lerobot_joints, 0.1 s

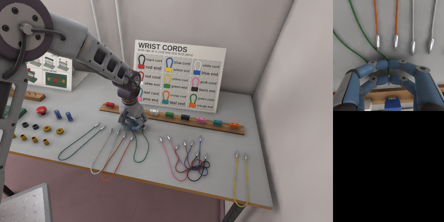R joints -33 33 107 1 38 -103, 774 300 5, 3 4 -100, -71 71 0, 0, tips 18 -7 131, 18 6 131, -18 9 130, -18 -9 130. Torso joints 300. Camera 601 -259 622, 38 63 -67, 87 -49 3
{"j1.pos": -32.7, "j2.pos": 32.7, "j3.pos": 106.6, "j4.pos": 1.1, "j5.pos": 37.9, "j6.pos": -103.2, "grip.pos": 0, "thumb_x.pos": 18.5, "thumb_y.pos": -7.1, "thumb_z.pos": 130.6, "index_x.pos": 18.4, "index_y.pos": 5.8, "index_z.pos": 130.6, "middle_x.pos": -18.4, "middle_y.pos": 9.2, "middle_z.pos": 130.4, "ring_x.pos": -18.4, "ring_y.pos": -9.3, "ring_z.pos": 130.5, "t1.pos": 299.5}

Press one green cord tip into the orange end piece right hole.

{"j1.pos": -32.7, "j2.pos": 32.4, "j3.pos": 106.6, "j4.pos": 1.1, "j5.pos": 38.2, "j6.pos": -103.1, "grip.pos": 0, "thumb_x.pos": 18.5, "thumb_y.pos": -0.4, "thumb_z.pos": 126.2, "index_x.pos": 18.4, "index_y.pos": -4.5, "index_z.pos": 124.3, "middle_x.pos": -18.4, "middle_y.pos": -0.3, "middle_z.pos": 124.8, "ring_x.pos": -18.4, "ring_y.pos": 0.7, "ring_z.pos": 124.9, "t1.pos": 299.5}
